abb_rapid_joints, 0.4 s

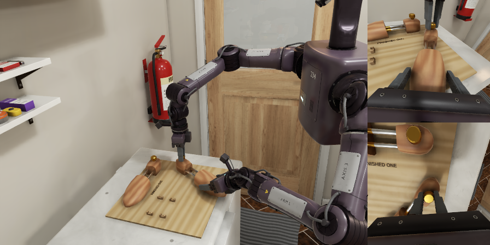R joints 90 29 -109 72 -72 6 -36, 566 -193 75, 0 0 -100, -17 -99 0, 23. L joints 23 37 -72 106 2 -25 -141, 451 -61 34, 57 -65 -50, -75 -66 0, 84. Torso joints 800. Base. Camera 483 934 752, 5 -91 -42, -100 -3 -7
T_ROB_R: MoveAbsJ [90.2,29.2,-108.8,72.2,-72.1,5.8,-36.4], vmax, fine, tool0;
T_ROB_R: g_MoveTo 23.3;
T_ROB_L: MoveAbsJ [23.1,36.8,-72.1,106.1,1.8,-25.4,-140.9], vmax, fine, tool0;
T_ROB_L: g_MoveTo 83.6;
Set_torso [800.1];
Set_base [0.0,0.0,0.0];

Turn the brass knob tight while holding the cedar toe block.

T_ROB_R: MoveAbsJ [89.8,29.7,-107.6,72.7,-72.4,4.7,11.6], vmax, fine, tool0;
T_ROB_R: g_MoveTo 0.3;
T_ROB_L: MoveAbsJ [23.1,36.9,-71.9,106.5,1.4,-25.7,-140.8], vmax, fine, tool0;
T_ROB_L: g_MoveTo 74.0;
Set_torso [797.9];
